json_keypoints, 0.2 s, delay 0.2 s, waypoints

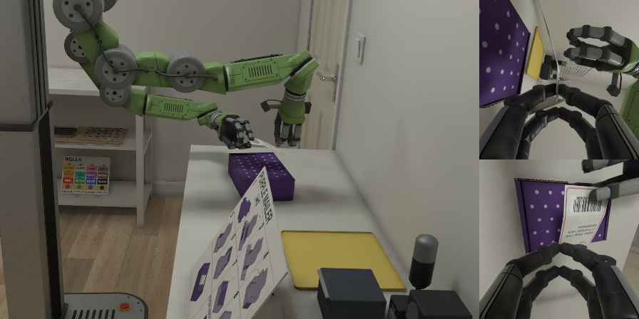R 633 -73 173, -4 34 -94, -10 93 34, 0, tips 19 -5 147, 18 8 146, -18 6 147, -18 -6 147. L 523 -27 162, 40 -91 -5, 14 1 99, 0, tips 18 3 145, 18 -6 146, -18 -5 145, -18 4 145. Base. Camera 305 -1625 689, 12 93 -34, 99 -11 5
{"right": {"points": [637.2, -113.8, 286.1, 633.5, -82.4, 169.9, 631.6, -63.7, 176.7], "thumb": [18.9, -4.5, 146.6], "index": [18.4, 8.1, 146.4], "middle": [-18.4, 5.8, 146.8], "ring": [-18.4, -6.4, 147.0]}, "left": {"points": [474.9, 82.7, 167.2, 524.6, -26.9, 171.5, 521.8, -27.1, 151.7], "thumb": [18.1, 3.2, 145.5], "index": [18.4, -6.1, 145.7], "middle": [-18.4, -4.7, 145.0], "ring": [-18.4, 4.2, 145.4]}, "base": [0.0, 0.0, 0.000]}

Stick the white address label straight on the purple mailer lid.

{"right": {"points": [636.7, -114.0, 285.9, 632.9, -82.6, 169.7, 631.0, -63.9, 176.6], "thumb": [18.9, -1.0, 145.3], "index": [18.4, 3.1, 145.2], "middle": [-18.4, 0.2, 143.9], "ring": [-18.4, -1.4, 144.2]}, "left": {"points": [475.9, 82.7, 166.4, 525.6, -26.9, 170.7, 522.8, -27.2, 150.9], "thumb": [18.2, -26.4, 124.9], "index": [18.4, 37.9, 107.7], "middle": [-18.4, 36.1, 111.2], "ring": [-18.4, -37.5, 109.4]}, "base": [0.0, -0.2, 0.000]}
